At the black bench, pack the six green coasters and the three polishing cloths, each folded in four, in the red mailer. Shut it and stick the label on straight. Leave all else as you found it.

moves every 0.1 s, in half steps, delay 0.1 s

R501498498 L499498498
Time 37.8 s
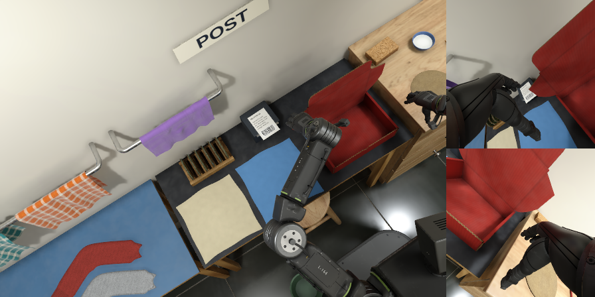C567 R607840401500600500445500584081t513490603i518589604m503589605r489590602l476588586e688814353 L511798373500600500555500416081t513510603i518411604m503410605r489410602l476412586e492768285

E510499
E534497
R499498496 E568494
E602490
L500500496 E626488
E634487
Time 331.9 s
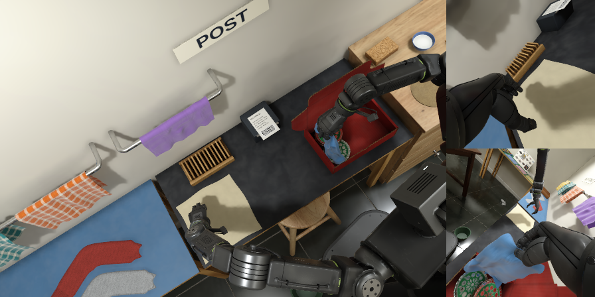C567 R530809372500600500414500448000t514539601i517550605m504548604r489545602l477546592e618783408 L419850315500600500531500405059t513496604i518425605m503425605r489424602l477423591e471755265

R473512482
R466514478500498500500
R461516474500498500500e454498498
R460518473502496501500e453498496
R458518472
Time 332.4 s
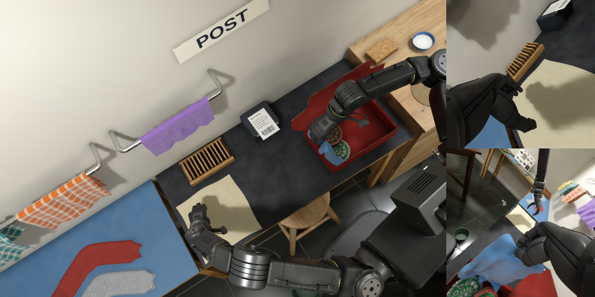C567 R523812368501600500415500447000t514539601i517550605m504548604r489545602l477546592e611783408 L419850315500600500531500405059t513496604i518425605m503425605r489424602l477423591e471755265

R460520473502496501500
R458522475
R461524474
R463526476
R464526474
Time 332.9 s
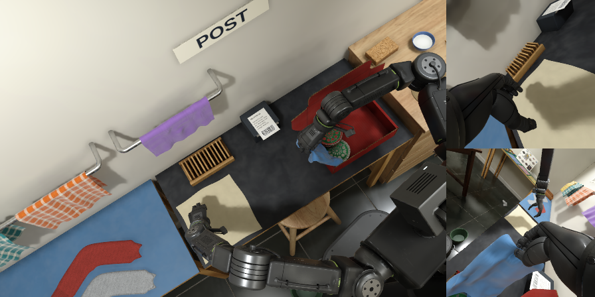C567 R514817363501600500416501445000t514539601i517550605m504548604r489545602l477546592e601784407 L419850315500600500531500405059t513496604i518425605m503425605r489424602l477423591e471755265

R464530477
R464532477
R466534478
R467534477e465512488
R467534477e464512487
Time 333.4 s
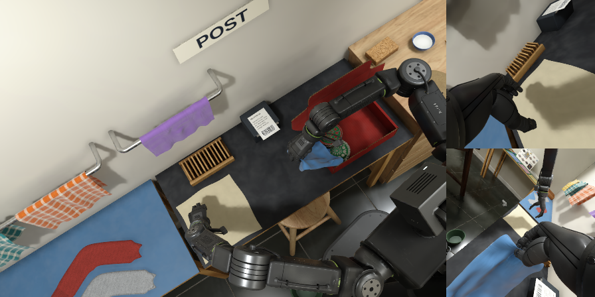C567 R506824358500600500416501445000t514539601i517550605m504548604r489545602l477546592e591787404 L419850315500600500531500405059t513496604i518425605m503425605r489424602l477423591e471755265

R469536478e461512484
R467534480
R469538478
R469536478
R470538479
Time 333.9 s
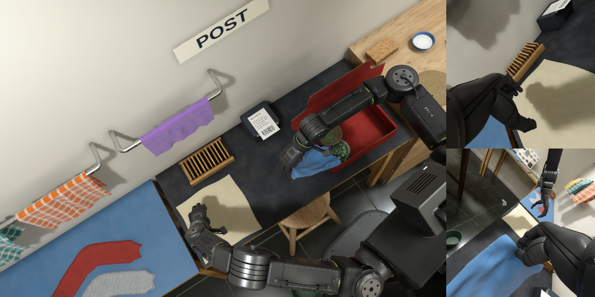C567 R498832353500600500416501445000t514539601i517550605m504548604r489545602l477546592e583789401 L419851314500600500531500405059t513496604i518425605m503425605r489424602l477423591e471755265

R470538479
R472538481
R473538479
R473540479
R473540479
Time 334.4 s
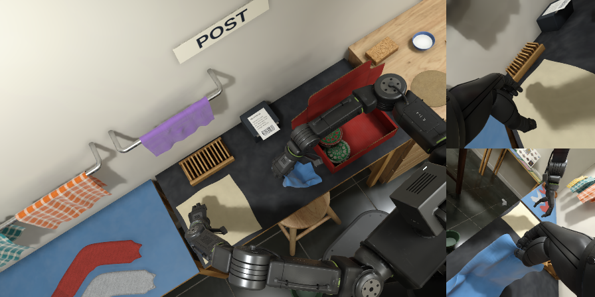C567 R491841349501600500416501445000t514539601i517550605m504548604r489545602l477546592e576794397 L419850315500600500531500405059t513496604i518425605m503425605r489424602l477423591e471755265

R472540481
R473540482
R473540482
R473542482e470520474
R475542481
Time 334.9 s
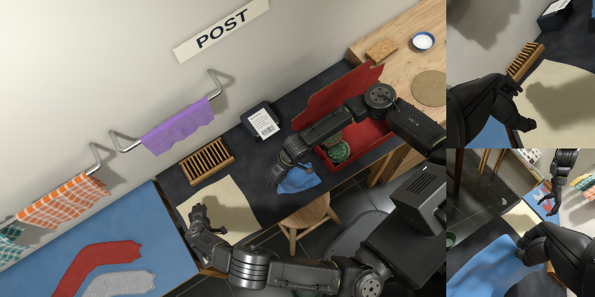C567 R484850345500600500417501445000t514539601i517550605m504548604r489545602l477546592e570800393 L419850315500600500531500405059t513496604i518425605m503425605r489424602l477423591e471755265

R475542481
R475542481
R475540481
R473540479
R473538479
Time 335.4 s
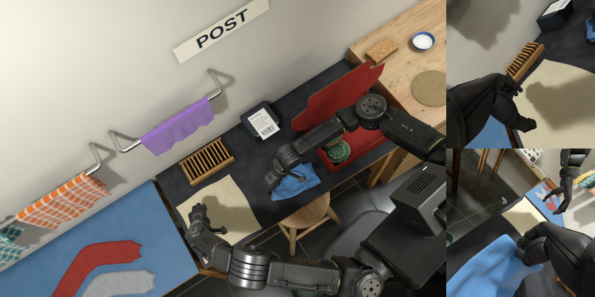C567 R478859341501600500416501445000t514539601i517550605m504548604r489545602l477546592e564804387 L419850315500600500531500405059t513496604i518425605m503425605r489424602l477423591e471755265

R473538479
R475534481
R476530482
R482522484e485528468
R486518488e491528474
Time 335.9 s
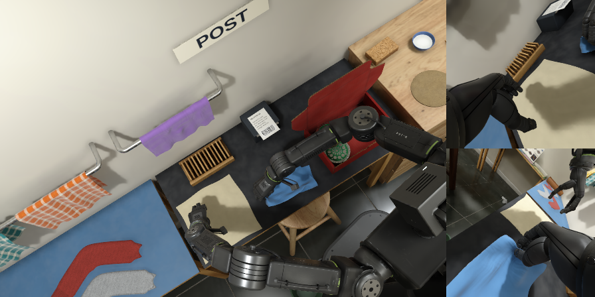C567 R472867337501600500416501445000t514539601i517550605m504548604r489545602l477546592e558810379 L419850314500600500531500405059t513496604i518425605m503425605r489424602l477423591e471755265

hold
hold
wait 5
R504498501
hold
hold
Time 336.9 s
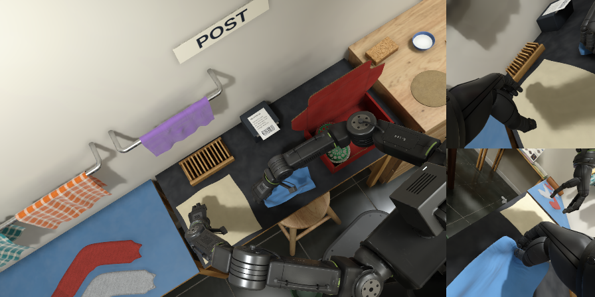C567 R470869336500600500416500445000t514539601i517550605m504548604r489545602l477546592e557813376 L419850314500600500531500405059t513496604i518425605m503425605r489424602l477423591e471755265

hold
R503502500
R503508500
R503510500
hold
hold
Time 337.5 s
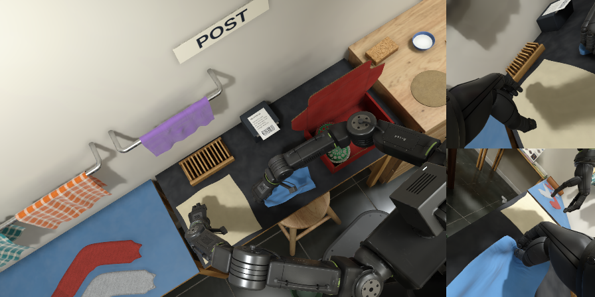C567 R470870336500600500416500445000t514539601i517550605m504548604r489545602l477546592e557814376 L419850314500600500531500405059t513496604i518425605m503425605r489424602l477423591e471755265

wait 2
R503502500
hold
R503500500
hold
R500500497t501511495i500489496m500497498r500501500l500502500
R497500495t499498501i500496499m500501500r500505500l500505500
R495500493t498486503i500504500m500506501r500510500l500508500
R495500493t498488503i500501500m500503500r500506500l500506500
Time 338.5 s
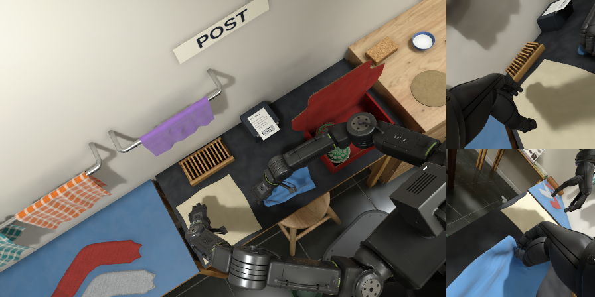C567 R470871336500600500416500445000t514539601i517550605m503549605r489545602l477547592e557814375 L419850315500600500531500405059t513496604i518425605m503425605r489424602l477423591e471755265

R494498495t499483502i500508500m500507500r500508500l500508500
R494498495t499490501i500502500m500502500r500502500l500503500
R494498495t500486500i500506500m500506500r500506500l500507500
R494500495t500491500i500502500m500502500r500502500l500503500
R497498495t500488499i500507500m500507500r500507500l500507500
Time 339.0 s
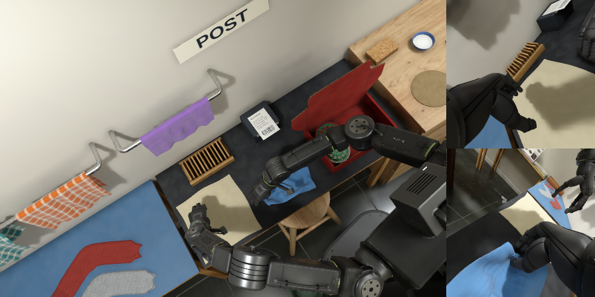C567 R468871334500600500416500445023t512520604i517556605m503556605r489556602l476557592e555814373 L419850314500600500531500405059t513496604i518425605m503425605r489424602l477423591e471755265

R497498495t500489499i500508500m500507500r500508500l500507500
R498498496t500491499i500506500m500506500
Rt500497500
Rt500505501
Rt500507501
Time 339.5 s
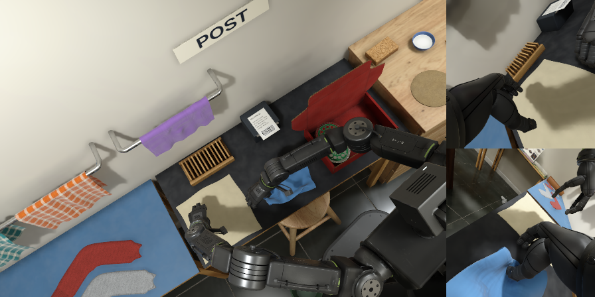C567 R466871333500600500416500445046t512506603i517565605m503565605r489566602l476566592e554814371 L419850315500600500531500405059t513496604i518425605m503425605r489424602l477423591e471755265

hold
Rt501504500
Rt501503500
hold
Rt500502500
Ri500501500m500501500l501501500
R503486500t500501500
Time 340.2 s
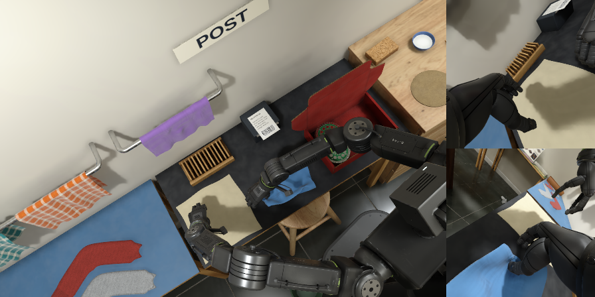C567 R466871333500600500416500445038t513514604i517565605m503565605r489566602l476566592e554814371 L419850315500600500531500405059t513496604i518425605m503425605r489424602l477423591e471755265

R503466500
R504454501499506502500t500499500
R507454504499516502500t500499500i500499500m500499500r500499500l500499500
R511462509499530502500
R514470517500538500500
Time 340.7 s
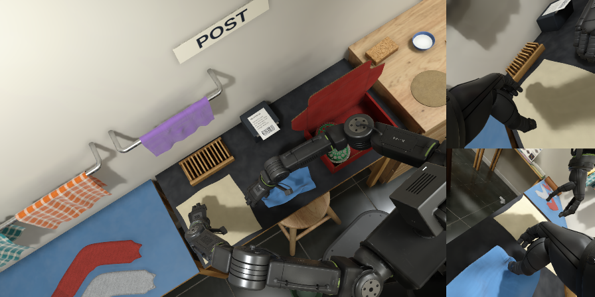C567 R467865333500600500415500448039t513514604i517565605m503566605r489566602l477567592e555811374 L419851314500600500531500405059t513496604i518425605m503425605r489424602l477423591e471755265

R520474525500544500500
R528476532500546500500e524476537
R533478539499546502500t500501500i500499500m500499500e525478538
R537480543500546500500t500501500r500499500
R537484546500546500500t500504500i500498500l500499500
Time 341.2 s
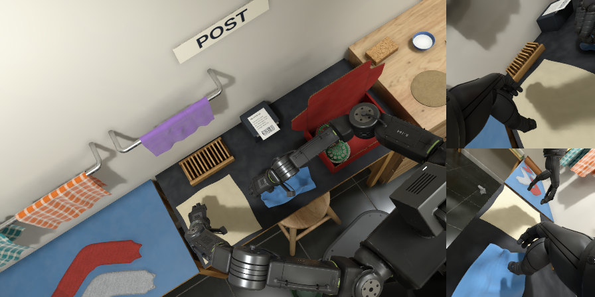C567 R471859339499600500403499477038t513514604i517564605m503564605r489565602l477567592e559806381 L419850314500600500531500405059t513496604i518425605m503425605r489424602l477423591e471755265

R537486546500546500500t499500500i500499500
R537490543500546500500t499500500m500499500
R534494540500544500500t500499500r500499500l500499500
R534498537500544500500
R532500536500544500500
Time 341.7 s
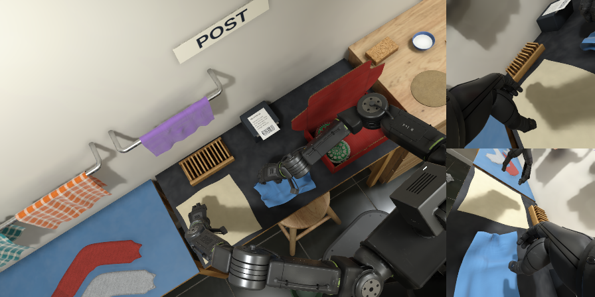C567 R478857349499600500401499511035t512516604i517563605m503563605r489564602l477566592e565805388 L419850315500600500531500405059t513496604i518425605m503425605r489424602l477423591e471755265

R532500533500546500500t500501500
R532500533500546500500t500501500i500499500r500499500e505492507
R532500533500546500500t500503500i500498500m500499500l500499500e502480507
R531502535501546498500t500501500i500499500e499468507
R531502535501546498500e495466503
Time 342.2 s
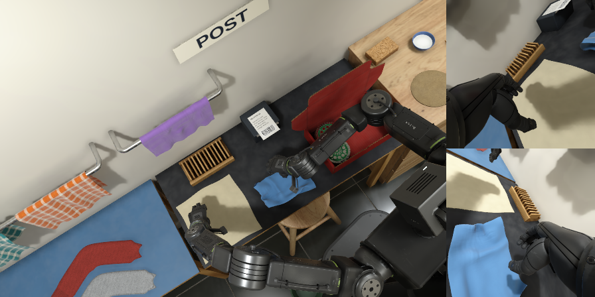C567 R485857356498600500410498544033t513517604i517562605m503563605r489563602l477565592e568805390 L419851315500600500531500405059t513496604i518425605m503425605r489424602l477423591e471755265

R532502533503546500500e497468503
R531502532502542501500e496466502
R529502528500538500500e494466500
R524502524500532500500e493468499
R518500519500526500500e493472496
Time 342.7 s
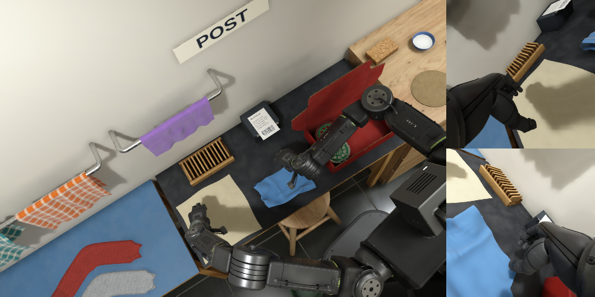C567 R491858363498600501429498571032t513517604i517562605m503562605r489563602l477564592e568798392 L419851314500600500531500405059t513496604i518425605m503425605r489424602l477423591e471755265

R512498513500518500500e491474495
Re497486497
hold
hold
hold
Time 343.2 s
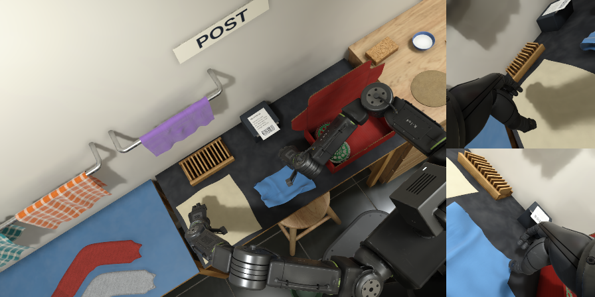C567 R493858366498600501439498579032t513517604i517562605m503562605r489563602l477564592e567793391 L419850315500600500531500405059t513496604i518425605m503425605r489424602l477423591e471755265

hold
R503500500r500499500l500499500
R504506501500502500500m500499500e497500497
R504514501m500501500e494496495
R503524503501504498500t500505500i500497500m500499500e487490491
R503530503501504498500t500501500i500499500m500500501r500499500l500499500e483486486
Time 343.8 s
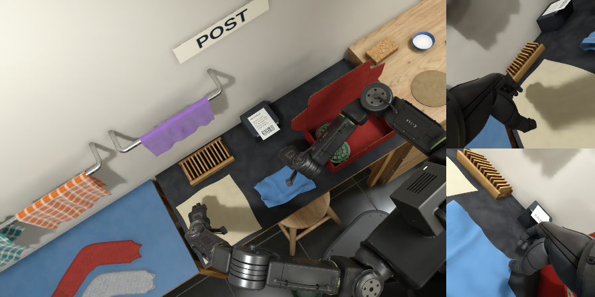C567 R493859366498600501440498580032t513517604i517562605m503562605r489562602l477563592e567793391 L419850314500600500531500405059t513496604i518425605m503425605r489424602l477423591e471755265

R503536503t500504500i500497500m500498500e479484484
R502534504500504500500t500499500i500501500m500499500e482486484
R503538503i500501500e482498484
R502536501t500498500e488512490
R502530501
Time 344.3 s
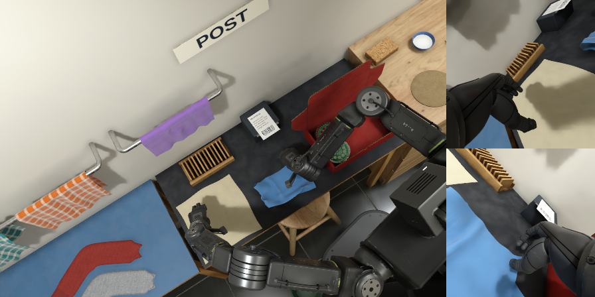C567 R493867367499600502442498581029t513519604i517560605m503561605r489561602l477563592e563790388 L419850314500600500531500405059t513496604i518425605m503425605r489424602l477423591e471755265

R503522500
hold
R503504500
hold
hold
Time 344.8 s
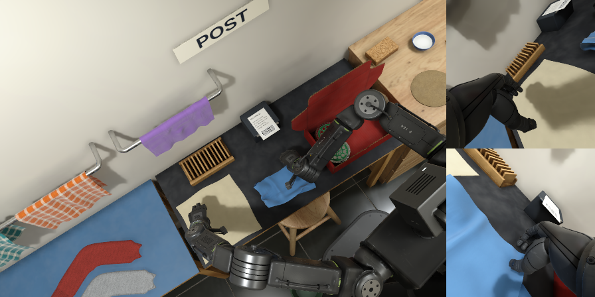C567 R493871367499600502442498581029t513519604i517561605m503561605r489561602l477563592e562793387 L419850314500600500531500405059t513496604i518425605m503425605r489424602l477423591e472756265

Rt500499500
hold
R503502500
R503504500
hold
R503504500
hold
Rt500498501
R502506501
Rt500501501i500497500m500497500r500497500l500497500
R503506500t500503500i500498500m500499500r500494500l500494500
R503504500t501511498i500494499m500497499r500494500l500494500
Rt501504499i500498499r500497500l500497500
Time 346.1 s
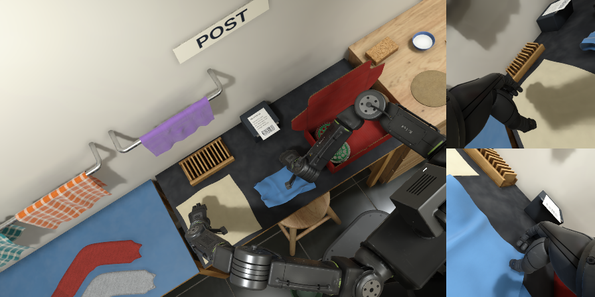C567 R493871367499600501442499581027t512519605i517559605m503559605r489558602l477560592e562793387 L419850314500600500531500405059t513496604i518425605m503425605r489424602l477423591e471756266

Rt501509498i500496499m500497499r500497500l500497500
Rt500500501i500499501m500497501r500501500l500501500
Rt501505499i500498500m500499500r500499500l500499500
R503504500t501513496i500494498m500497499r500498500l500498500
Rt502519493i500489497m500495498r500496500l500496500
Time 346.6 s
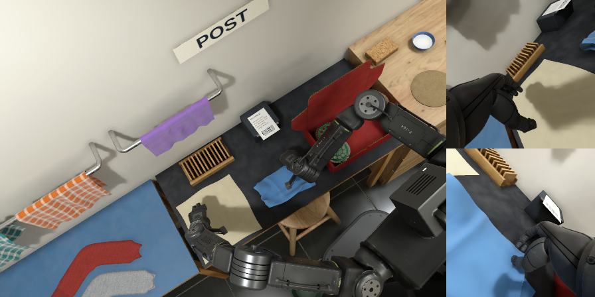C567 R493872367499600501442498581016t513526604i517554605m504555605r489554602l477556592e562793387 L419850314500600500531500405059t513496604i518425605m503425605r489424602l477423591e472756266

hold
Rt501509497m500496499r500498500l500498500
R503502500i500494498r500498500l500498500
Rt501507498m500497500r500497500l500497500
R502504501t501505498i499495498
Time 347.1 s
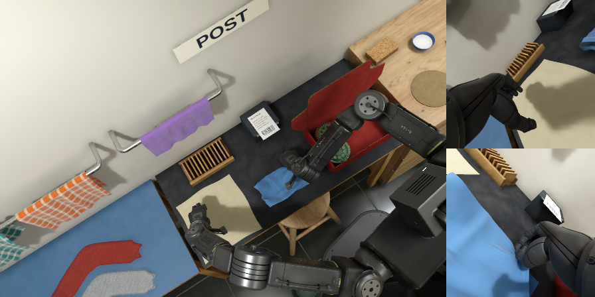C567 R493872367499600502442498581000t514539600i518548604m503551603r489550602l477551592e562794387 L419850314500600500531500405059t513496604i518425605m503425605r489424602l477423591e472756266

Rt500503499i499496499r500498500l500498500
Rt500498501i500498500m500499500r500498500l500498500
R503504500t500496502i500500501m500501501
Rt500495503i500501501
Rt500497502r500499500
Rt501504499i500497499m500498500l500499500
Rt502510496i500493498m500496499r500499500
Rt502511495
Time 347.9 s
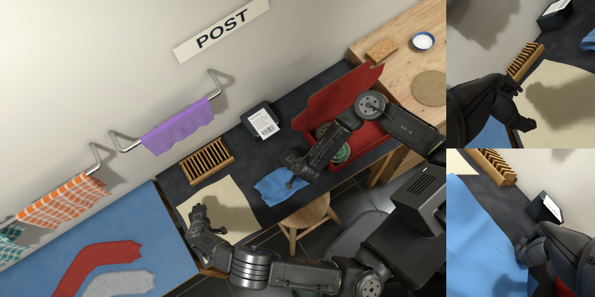C567 R493872367499600502442498581000t513539601i517546604m503549604r489546602l476547592e562794387 L419850314500600500531500405059t513496604i518425605m503425605r489424602l477423591e471756266

Rt502511495i499492497m500496499r500499500l500499500
Rt502511495i499491497r500498500l500498500
R503504500
Rt503511495m500497499
Rr500499500
Ri500491496l501499500
Rt503511495
Rr500499500l500499500
hold
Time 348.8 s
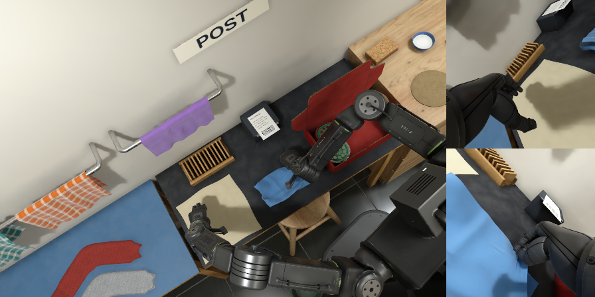C567 R493872367499600502442498581000t512542601i519545604m503545604r489542602l477544592e562794387 L419850314500600500531500405059t513496604i518425605m503425605r489424602l477423591e471756266

R503500500500500500500
hold
R503500500
R503498497
R503494497m501497499
R501490498
R503484500
R503478500i498490497
